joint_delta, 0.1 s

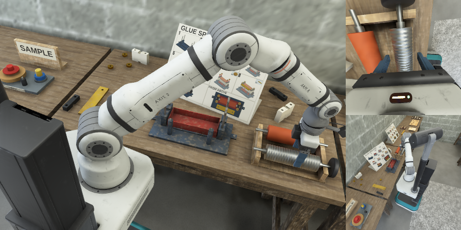R joints 57 45 82 0 52 -155, 406 -525 71, 0 0 -100, -99 -14 0, 76. Torso joints 487. Base. Camera -356 -367 794, 69 27 -67, 42 -91 6

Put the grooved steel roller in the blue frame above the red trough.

R498510511500480502500 B500500500
